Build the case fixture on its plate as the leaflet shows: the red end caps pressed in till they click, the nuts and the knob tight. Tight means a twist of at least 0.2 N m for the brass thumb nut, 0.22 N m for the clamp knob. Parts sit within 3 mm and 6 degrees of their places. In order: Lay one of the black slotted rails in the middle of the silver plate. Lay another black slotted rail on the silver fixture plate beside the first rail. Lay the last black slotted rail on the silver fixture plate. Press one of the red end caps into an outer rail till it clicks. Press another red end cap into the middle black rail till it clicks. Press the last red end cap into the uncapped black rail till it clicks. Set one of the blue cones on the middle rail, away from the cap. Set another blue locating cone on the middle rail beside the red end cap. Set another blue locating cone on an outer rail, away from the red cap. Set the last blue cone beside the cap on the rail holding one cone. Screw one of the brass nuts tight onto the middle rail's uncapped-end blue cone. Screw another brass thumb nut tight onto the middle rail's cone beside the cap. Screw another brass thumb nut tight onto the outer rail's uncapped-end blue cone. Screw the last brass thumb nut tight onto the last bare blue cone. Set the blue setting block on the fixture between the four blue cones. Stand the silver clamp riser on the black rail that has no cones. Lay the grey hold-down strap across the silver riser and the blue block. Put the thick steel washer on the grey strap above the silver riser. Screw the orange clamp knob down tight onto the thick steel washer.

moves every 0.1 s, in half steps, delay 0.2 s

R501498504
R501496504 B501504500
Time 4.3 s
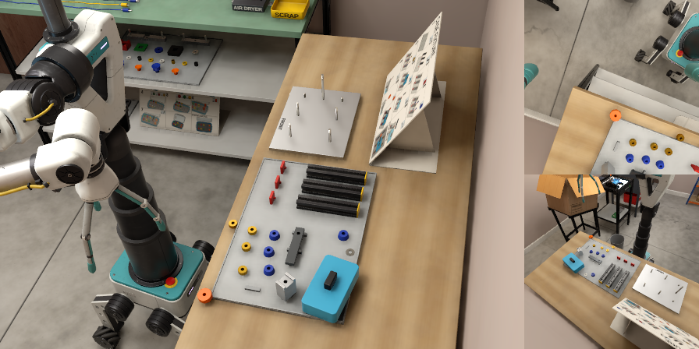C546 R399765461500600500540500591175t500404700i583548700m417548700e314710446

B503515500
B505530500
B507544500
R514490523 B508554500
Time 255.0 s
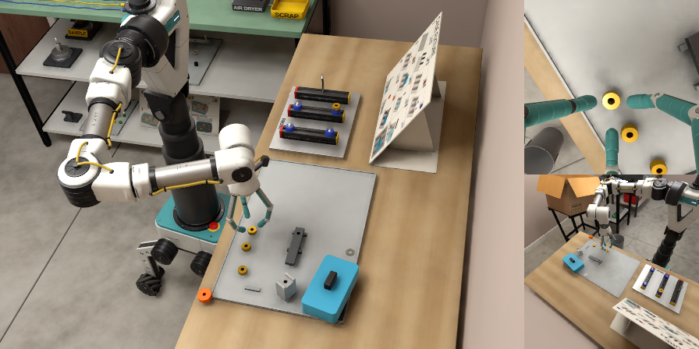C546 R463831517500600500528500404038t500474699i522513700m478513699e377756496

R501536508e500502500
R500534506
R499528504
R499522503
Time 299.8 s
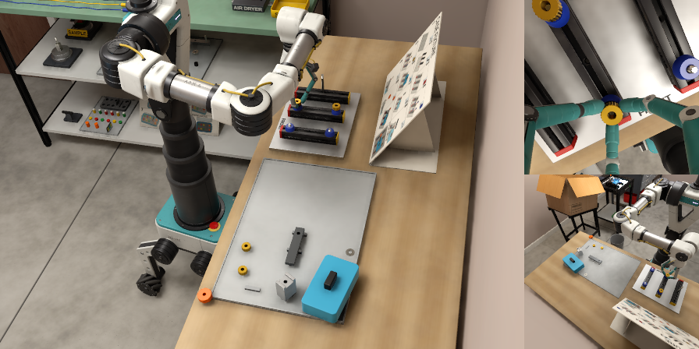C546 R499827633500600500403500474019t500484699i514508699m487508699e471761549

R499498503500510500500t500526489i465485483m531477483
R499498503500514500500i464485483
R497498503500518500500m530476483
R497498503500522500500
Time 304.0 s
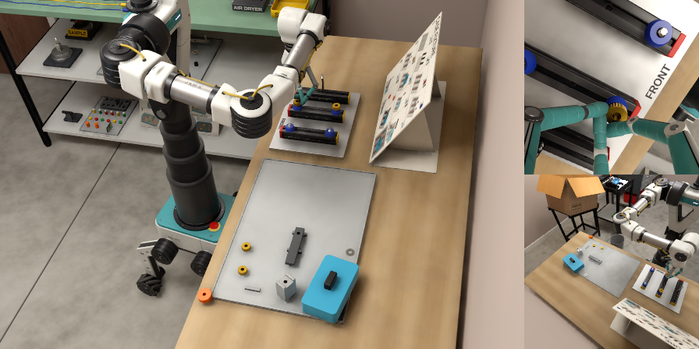C546 R500827632500600501405500531015t500490699i483504689m493489695e470762548

Ri499485497
hold
Rt500520491i496492497m520496491
Rt500509495i507498502m509502496
Rt500491499i525509507m490513502
Rt500480501i536515509m478520504
Rt500480502i538516510m478519505
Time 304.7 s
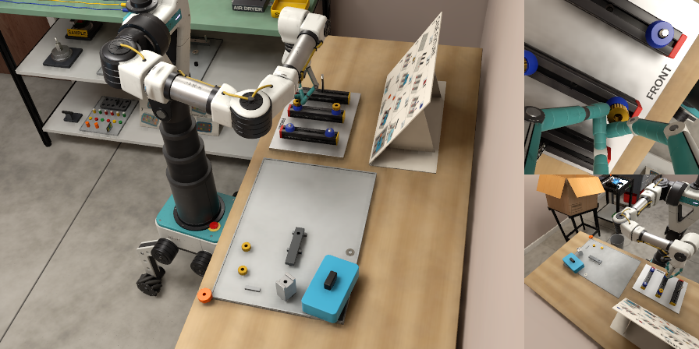C546 R501827632501600501405500532014t500491698i483505690m492489694e470762548

Rt500488502i540515510m489518503
Ri540513510
Rt500501500i540511509m503506501
Ri540510508m502500500
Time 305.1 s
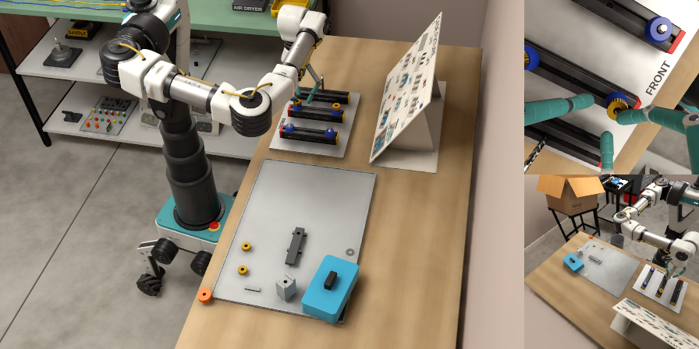C546 R500826633501600502405500531035t500471699i504512693m472513699e471762549

Ri542510508
Rt500501500i544510509
Ri546510508m501499500
R494512489i547509508
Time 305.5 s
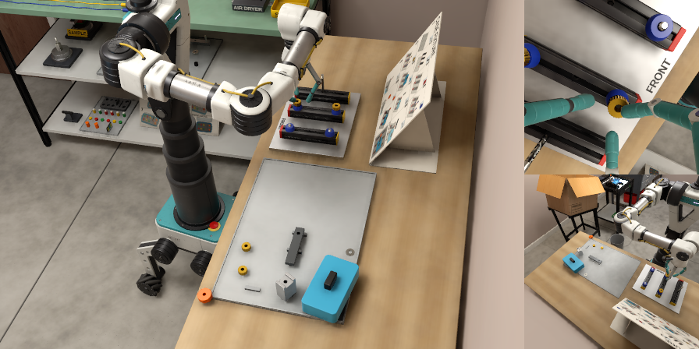C546 R501825634500600502405500531037t500472699i511512694m475515699e471762549

R490508489498498501500i547509507
R486502490496498501500t500501500i547509507m501499500
R490492495i520505502
R494470502i476496499
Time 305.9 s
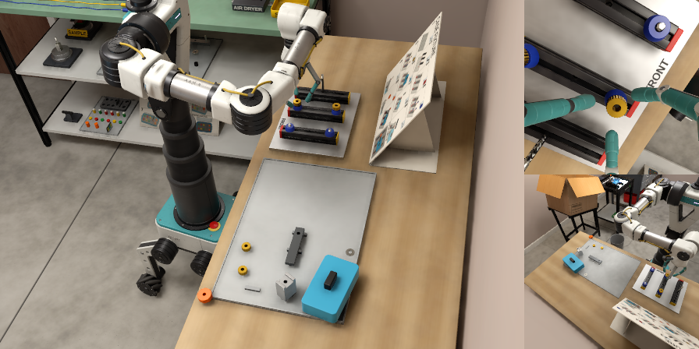C546 R500826633500600501405500531059t500472699i548517702m476514699e471761549

R498468505i468494498
R499474504i474495497
R499484504i488497498
R499490504
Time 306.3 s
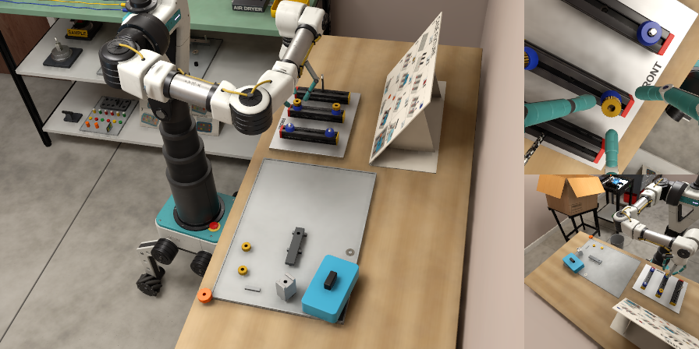C546 R499822633500600500405500531046t500473699i531515701m476514699e471760549

hold
hold
hold
R499498503500482500500t500503500i497499500m502499500
R499498503500460500500t500504499i495497499m505497499
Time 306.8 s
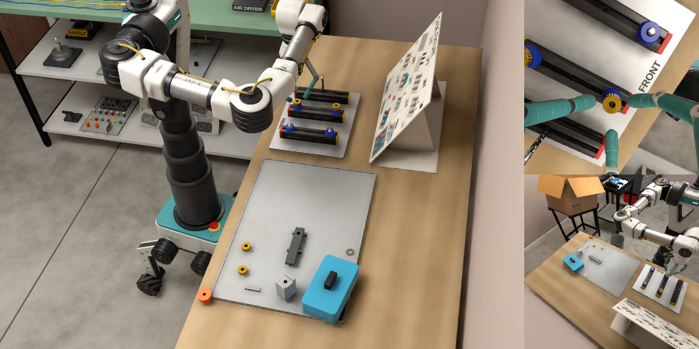C546 R499820633500600500405500531041t500473699i524513699m476514699e471759549

R499500503500430500500t500511497i485492496m515492496
R499500503500406500500t500501500i499499500m501499500
R499502503500388500500t500507499i492495498m508496498
R498502501500378500500t500495502i507504502m493504502
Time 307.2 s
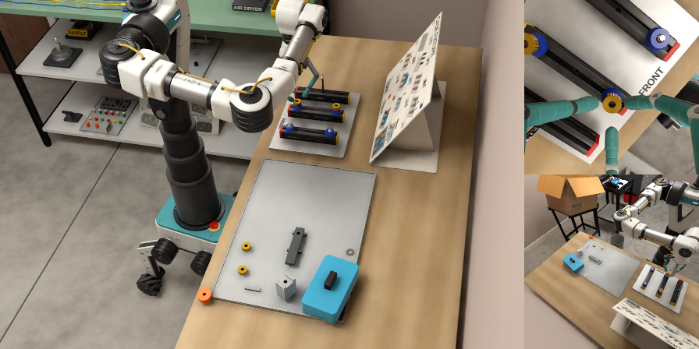C546 R499820633500600500401500510029t500478698i517510698m482510698e471758549

R498502501500376500500
R498500501500374500500i507504502
R499500503500374500500m497501501
R499502503502374499500
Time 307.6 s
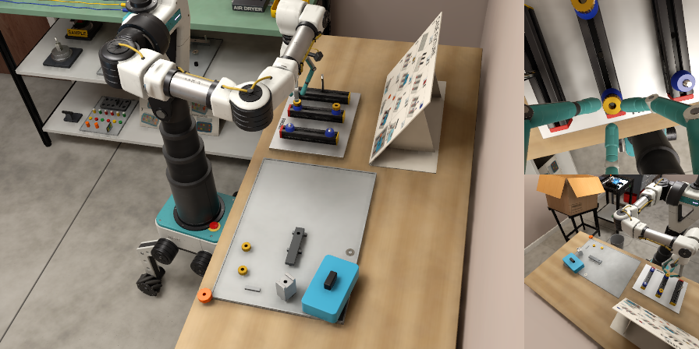C546 R499821633499600500418499443029t500478699i518510699m482511698e471757549

R499504503502374499500
R499504503500376500500
R497504503500380500500
R497506503500388500500
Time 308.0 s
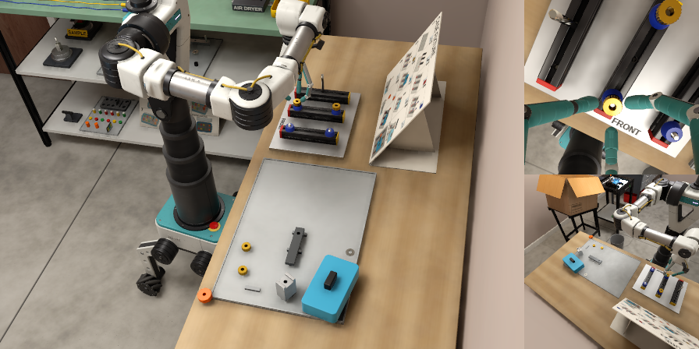C546 R499821633499600500480500402034t500477699i520512699m479512699e471756549

R499512503500410500500
R499516503500436500500
R499522503500464500500
R499524503
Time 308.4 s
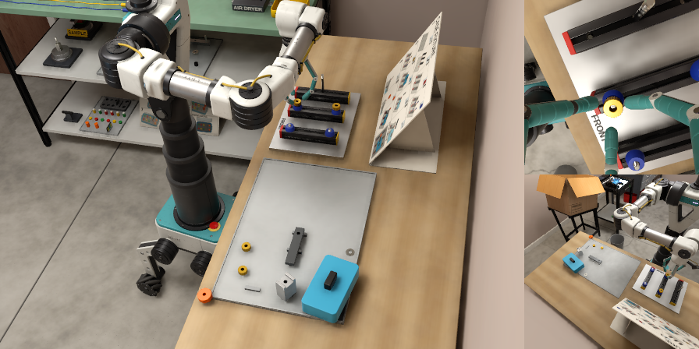C546 R499823633499600500547500411034t500477699i520512699m479512699e471755549

R498518501
hold
hold
hold
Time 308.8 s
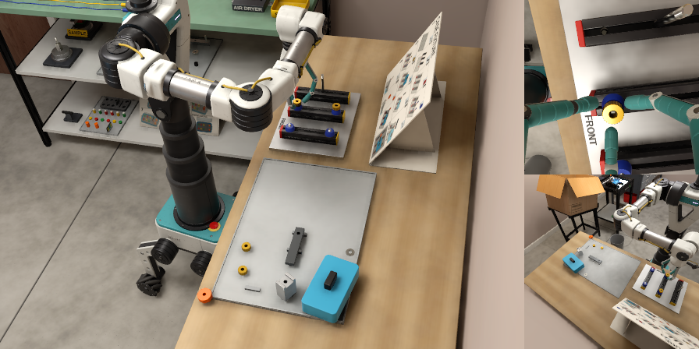C546 R499827633499600500560500420034t500477699i520512699m479512699e471757549

R499498504500504500500t500502500i498499500m502499500
R499498504500506500500t500508500i493496500m507496500
R499498503500508500500t500501500i499499500m501500500
R499498503500512500500t500505499i493496498m507496498
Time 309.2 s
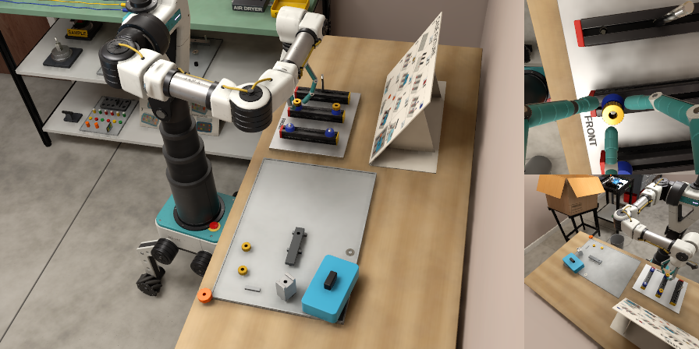C546 R499827633499600500559500419032t500478699i519511699m480511699e471758549

R499498503500526500500t500510497i486492495m514492495
R501500502499542498500t500518494i478488492m521488492
R499500503500554500500t500512496i482490493m516491494
R499498503500560500500t500508497i485494495m512492495
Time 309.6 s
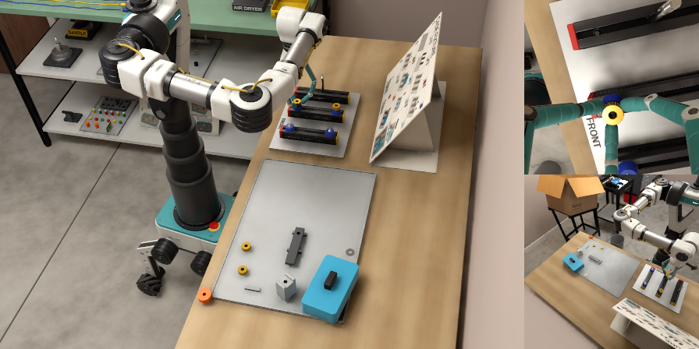C546 R499827633499600500550500413020t500485698i515508699m486509698e471758549

R501498502500560500500t500509497i482495494m513489495
R501498502498558501500t500511496i479495493m514487494
R499498503498546501500t500512496i477496493m515485493
R499498503500534500500t500513496i476498493m515483493
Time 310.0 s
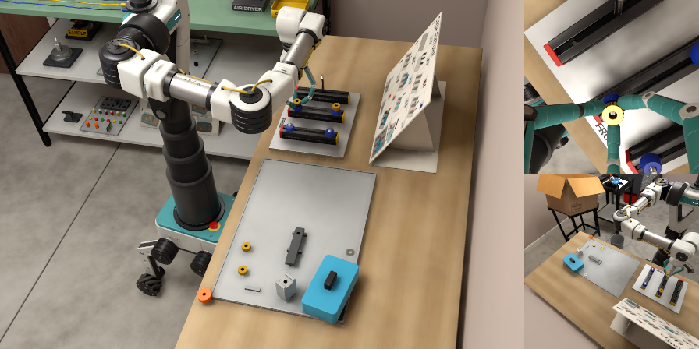C546 R499827633500600500517501401019t500485698i516504698m487510698e471759548

R499498503500496500500i475500493m514482493
Ri475502493m514480493
hold
Ri475503492m514480492
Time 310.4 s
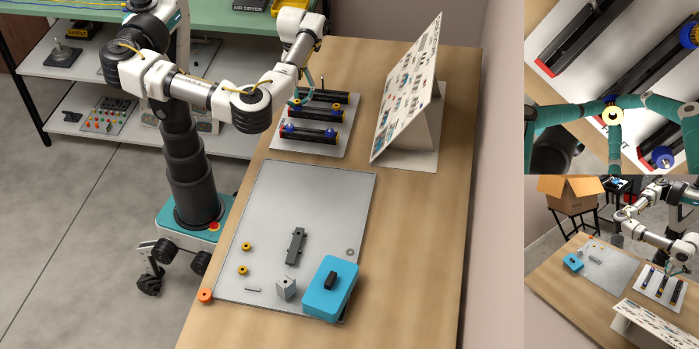C546 R499827633499600500504500400019t500486698i516503699m488511698e471759549

hold
Rt500514495i471501490m518478490
R498498501500504500500t500521492i463497485m527474484
R498498501500506500500t500522491i461496484m528473483
R496498501500512500500i461497484m529473483
R496498501500518500500i461498484
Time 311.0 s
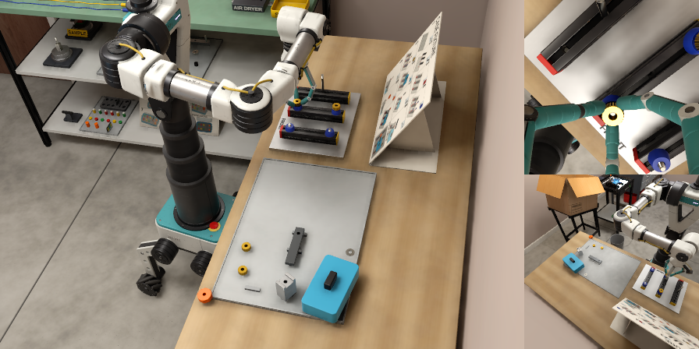C546 R499827633499600500507500400018t500486698i515504698m486509699e471759549

R498498501500522500500i460499484
R498498501498524501500m528472483
R498498501498520501500
R499498503500496500500t500520492i459501484m527471483
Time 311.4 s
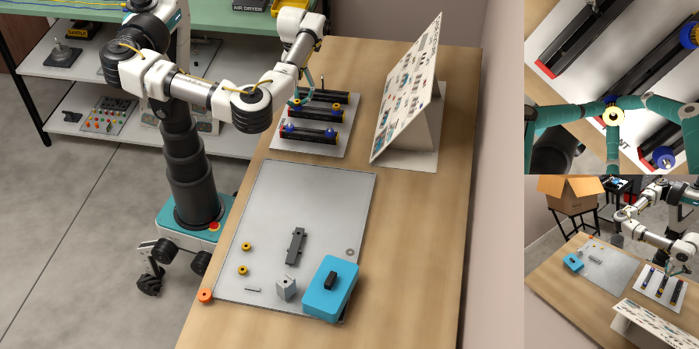C546 R499827633499600500499500400018t500487697i515503698m487510698e471759549

hold
hold
Rt501520493i459502484m527470483
hold
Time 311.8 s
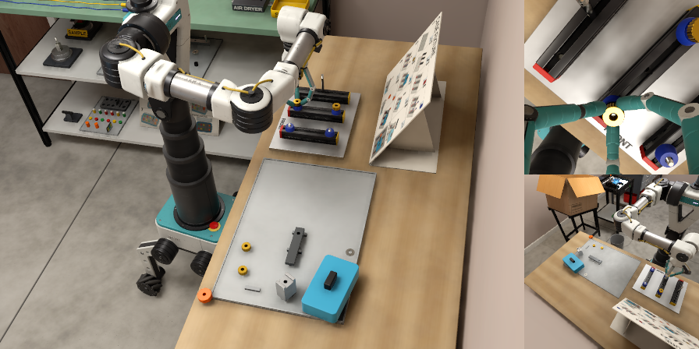C546 R499827633499600500497500400018t500487697i515504698m486510699e471759549

Rt500513496i473498491m520483491
Rt500503499i493500498m505495498
Rt500499500i501500500m499500500
Rt500499500i501501500m498500500
Rt500498500i501502500m498500500
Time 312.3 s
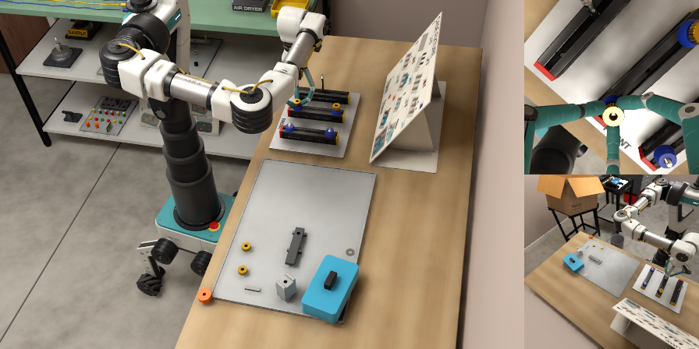C546 R499827633499600500498500400019t500486697i516504699m486511699e471759549

Rt500498500i501503500m498501500
Rt500493500i505506500m495502500
Rt500492501i505507500m495502500
Rm496501500
Rt500496501i501503500m498500500
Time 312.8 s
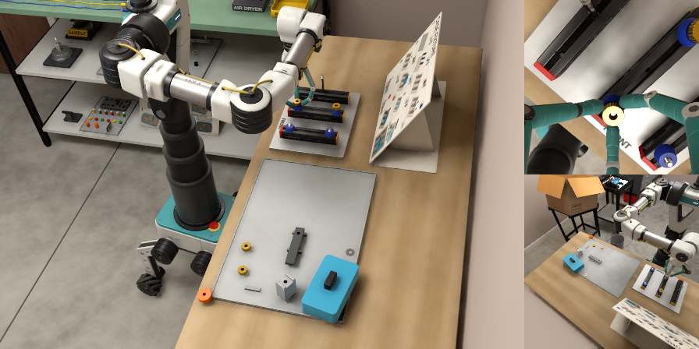C546 R499827633499600500497500400027t500482698i519507699m482512699e471759549

Rt500498501i500501501
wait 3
R499492503
R499476503
R497454499500498500500
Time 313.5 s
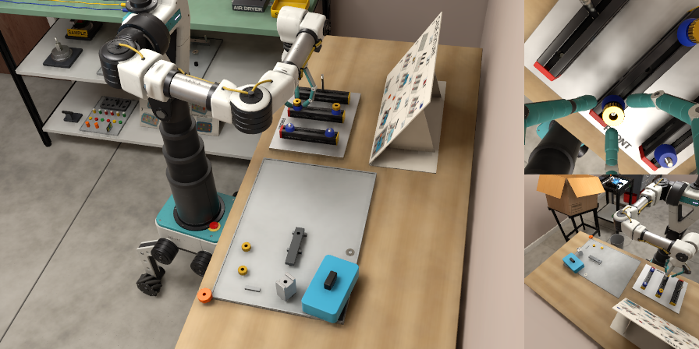C546 R499827633499600500497500400038t500474699i523512700m478513699e471759549

R493428487500496500500
R488418466500492500500
R476438430500486500500
R465468400500480500500
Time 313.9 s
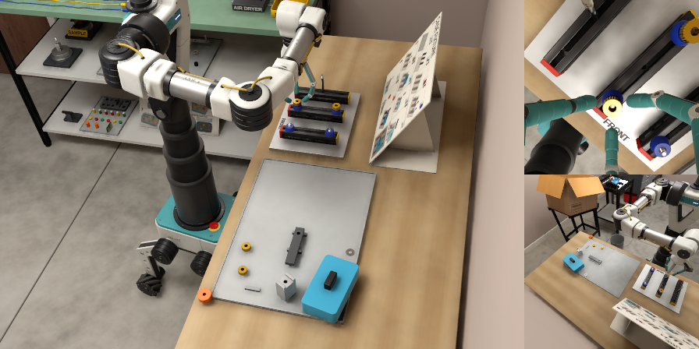C546 R499821632499600501498501400038t500474699i523512700m478513699e471756548

R460490380500478500500
R459496377500476500500
R459498377498476501500
R460498379498476501500
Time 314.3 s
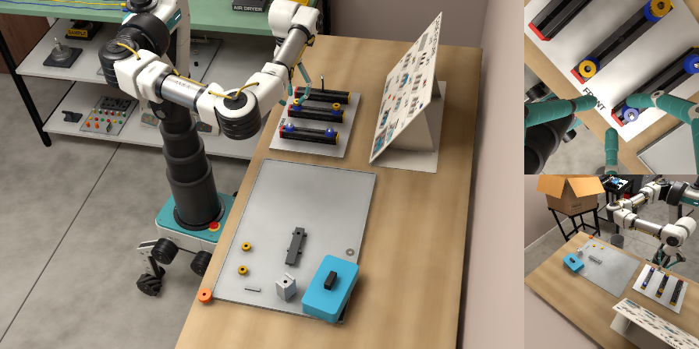C546 R494813617500600501509501400038t500474699i523512700m478513699e462752534

R460498379498476501500
R460498379498476501500
R459498377498476501500
R459498377498476501500
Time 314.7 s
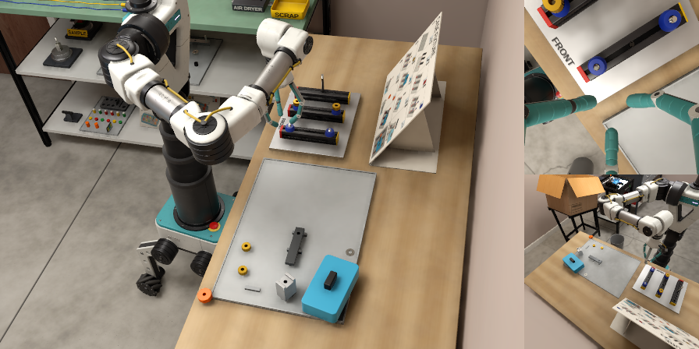C546 R487813594500600501523501403038t500474699i523512700m478513699e445753517

R459500377498476501500
R460498379498476501500
R460498379498476501500
R460498379498476501500
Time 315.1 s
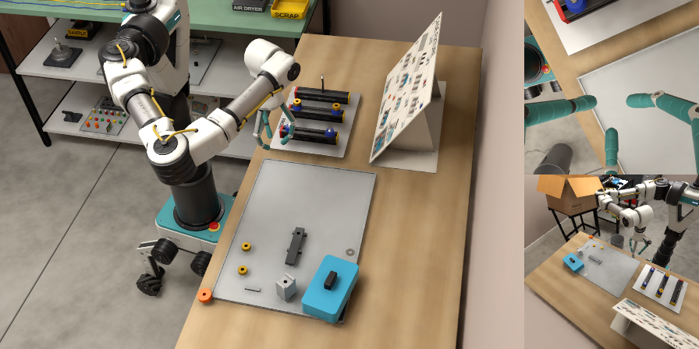C546 R480813572500600501537501407038t500474699i523512700m478513699e424753504

R459498377498476501500e376490473
R459498377498476501500e379488481
R461496376500476500500
R460498379500476500500
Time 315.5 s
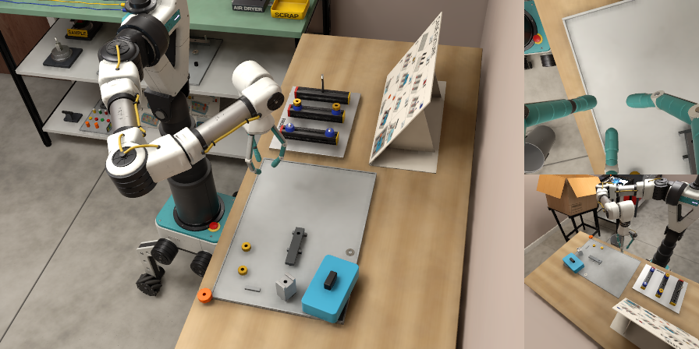C546 R473813550500600501551500414038t500474699i523512700m478513699e402753497

R459500377498476501500
R460504379498476501500
R461518382498478501500
R465540394498480501500
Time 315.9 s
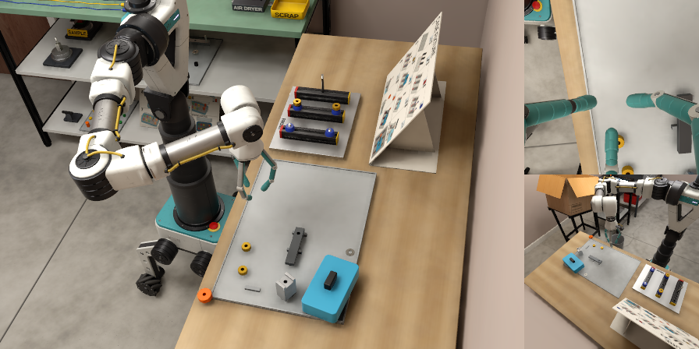C546 R466813527500600501563501422038t500474699i523512700m478513699e384751496

R474568418497484499500
R482584447497490499500
R491576474497494499500
R495554493
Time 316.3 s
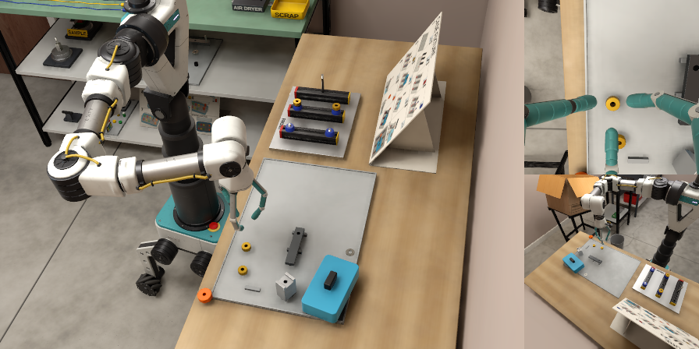C546 R460820508500600501572501431038t500474699i523512700m478513699e372752497

R498528501
hold
hold
hold
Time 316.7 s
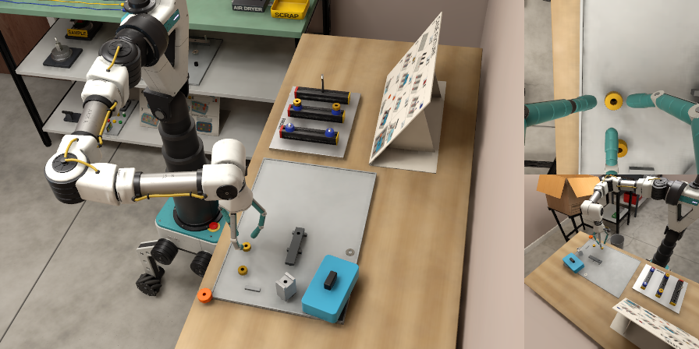C546 R459831504500600500574500433038t500474699i523512700m478513699e370753497

hold
hold
R501496504
R501494504
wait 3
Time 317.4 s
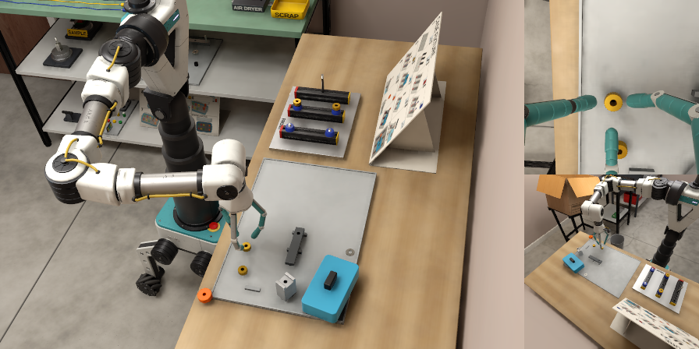C546 R459831504500600500574500433038t500474699i523512700m478513699e370754497

R501512504
R501526504
R501536504
R501536502500500500500
R499530503
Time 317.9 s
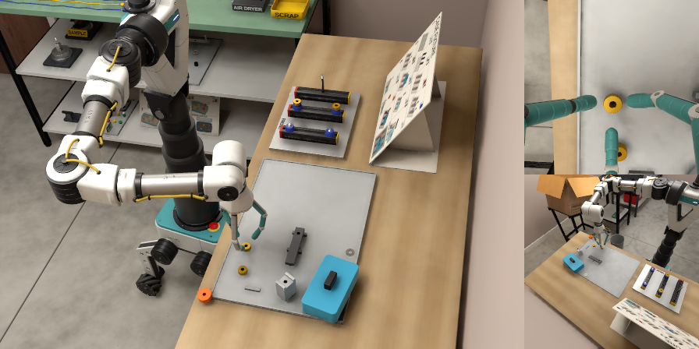C546 R459833504500600500574500433038t500474699i523512700m478513699e371754497

R499522503
hold
hold
hold
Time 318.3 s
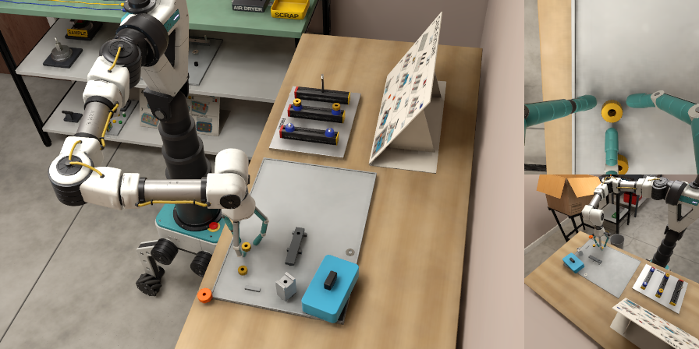C546 R460839504500600500574500433038t500474699i523512700m478513699e371755497

R499498504
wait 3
Rt500505500i494497499m504498500
Rt500511500i489495499m509495500
Rt500512500i489495500m509495500
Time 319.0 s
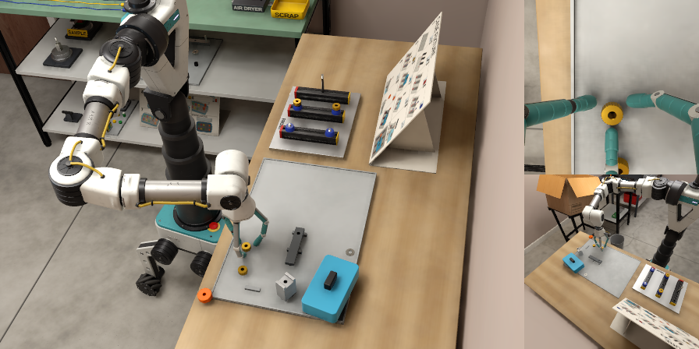C546 R460840504500600500574500433038t500474699i523512700m478513699e372756497

Rt500502499i497498499m503498499
Rt500506497i491495496m509495496
Rt500512495i483490493m517490493
Rt500515495i481489492m519490493
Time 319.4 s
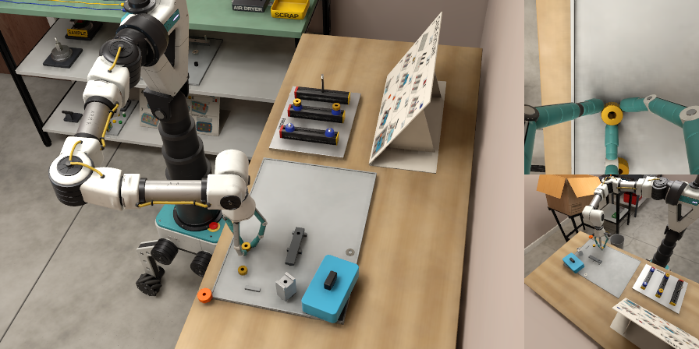C546 R460840504500600500574500433023t500483699i515509699m484509699e372756497

hold
hold
Rm518490493
hold
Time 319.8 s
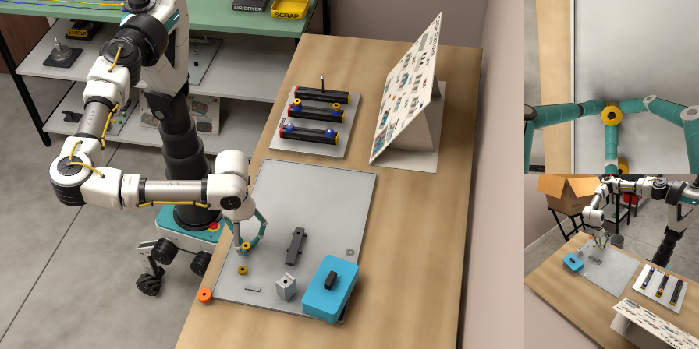C546 R460840504500600500574500433019t500484698i514508698m486508698e372756497

hold
R499480503
R499460503
R505430509500498500500
R512410521500494500500
R530408544500486500500e534482494
R545424569500478500500
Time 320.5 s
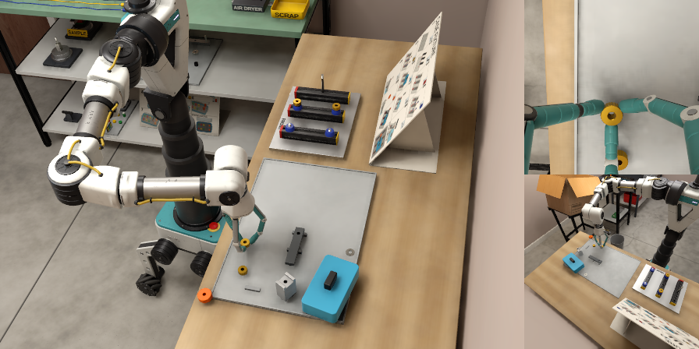C546 R460834504500600500574500433019t500484698i514508698m486508698e371755497

R561450589500472500500
R567474600501468502500
R570490605501466502500
R571496607500464500500
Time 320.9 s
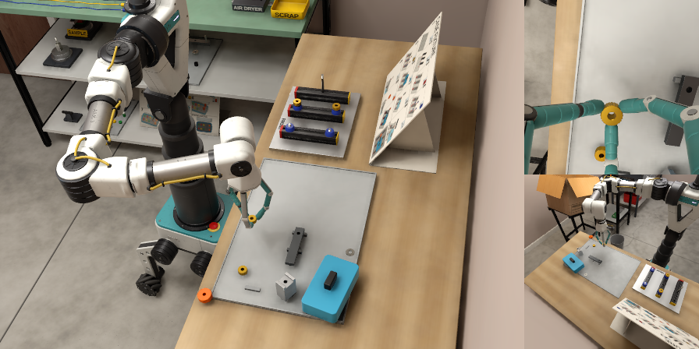C546 R467821514501600500581500442019t500484698i514508698m486508698e380752496

R569498607500464500500
R569498607500466500500
R569498607500466500500
R571498606499466498500e605502529
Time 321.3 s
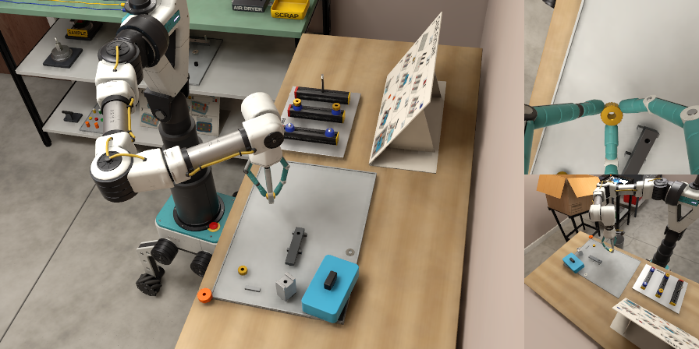C546 R479820532500600500592500460019t500484698i514508698m486508698e399754497

R571496606499466498500
R571496606499466498500
R571496606501466497500
R570498605502466499500
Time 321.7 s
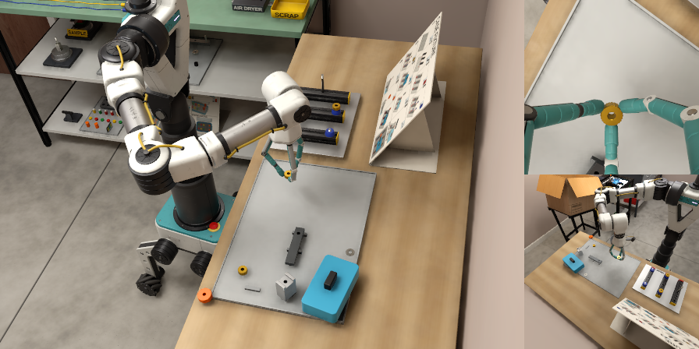C546 R492820551499600500598500480019t500484698i514508698m486508698e419755502

R569498605502466499500
R569498607500466500500
R571498606499464498500
R570498605499466498500
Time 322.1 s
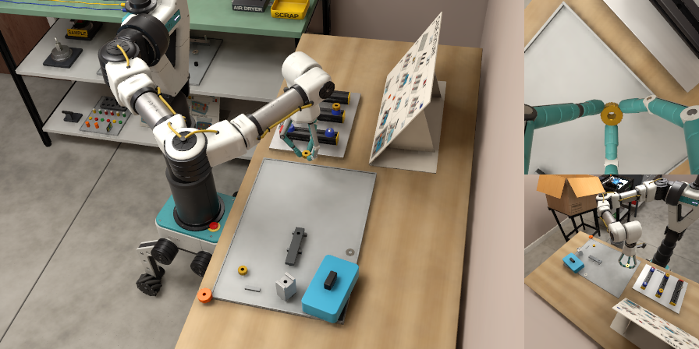C546 R505820569499600500600501501019t500484698i513508698m486508698e438756512

R567498600499468498500t500513496i482488492m519491493
R560496593499470498500
R547496575501476497500
R533496552501482497500
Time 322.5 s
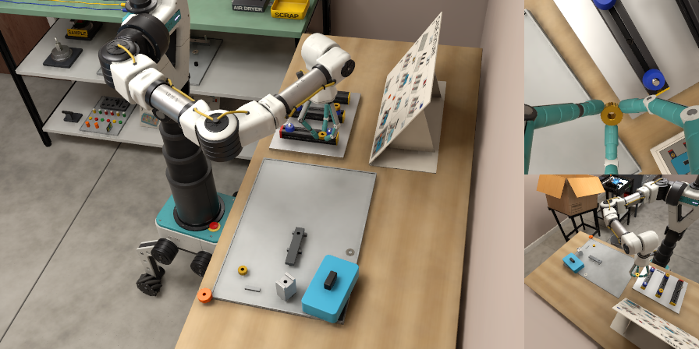C546 R517820587499600500598501522019t500484698i514508698m486508698e455755526

R516498528
hold
hold
hold
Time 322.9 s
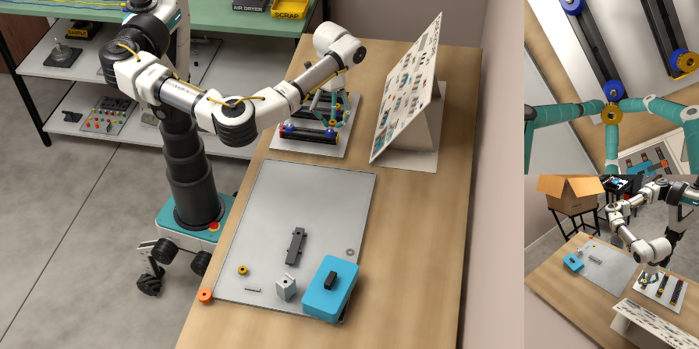C546 R524820598500600500594500534019t500484698i514507698m486508698e462755534

hold
hold
R499498503i481489492m517490493
hold
hold
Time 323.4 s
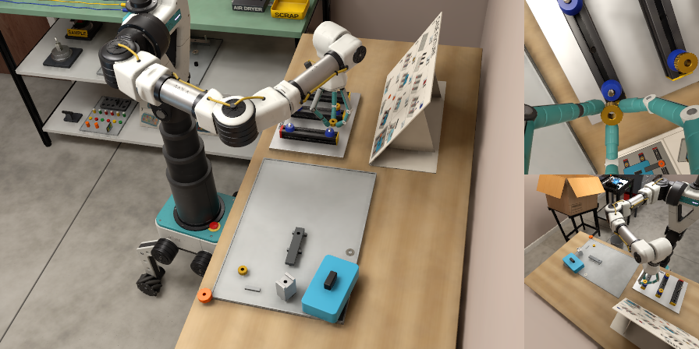C546 R524820598500600500594500534019t500484698i514507698m486508698e462755534

R497500503
R495502504
R492506507
R492508507
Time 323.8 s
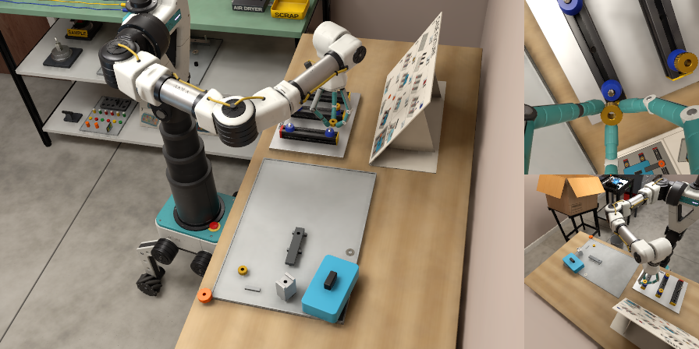C546 R524820598500600500594500534019t500484698i514508698m486508698e462755534

R491508510
R493506509
R491506510
R490508508
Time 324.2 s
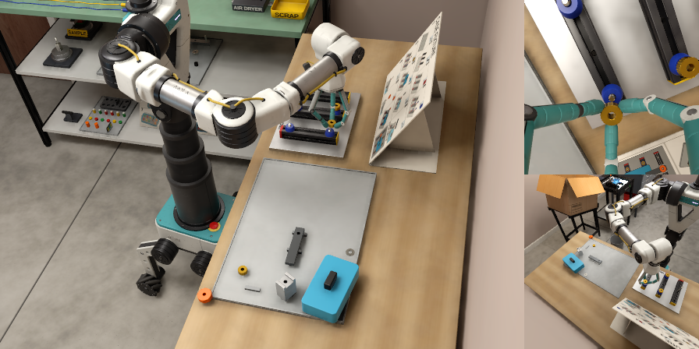C546 R523822599500600500594500534019t500484698i514508698m486508698e462756534

R492508507
R495510504
R499510503
R499512503
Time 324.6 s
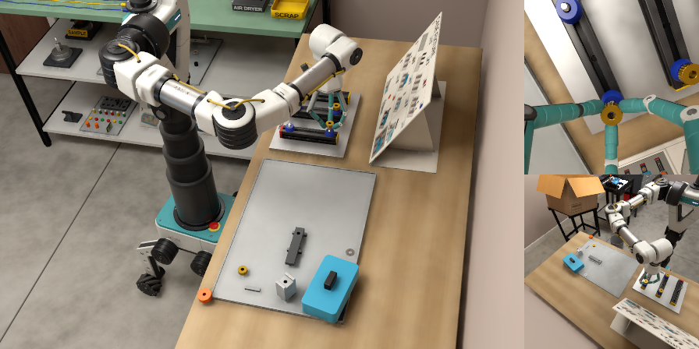C546 R522823600500600500594500534019t500484698i514508698m486508698e462757534

R499512503498500501500
R499512503
R499508503
R499498503
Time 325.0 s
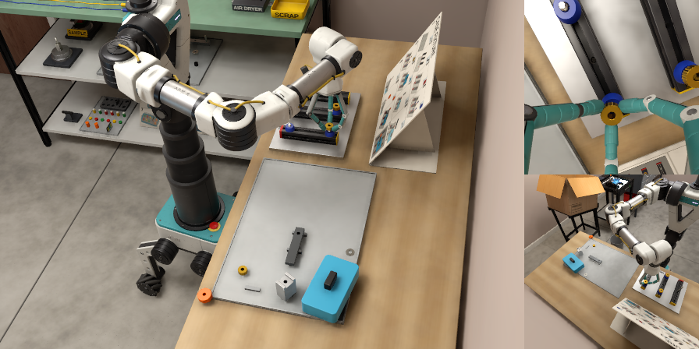C546 R522826600500600500594500534019t500484698i514508698m486508698e462758534

hold
hold
hold
hold
